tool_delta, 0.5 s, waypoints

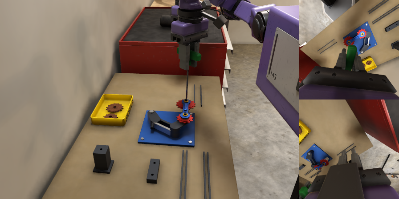R 111 321 947, 0 100 0, 58 0 81, 17. L 101 313 719, 0 100 -1, -79 -1 -61, 21. Base. Camera 506, -2 51 86, 100 3 0

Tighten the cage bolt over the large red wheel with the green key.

R500500500 L498499499501501346479 B500500500
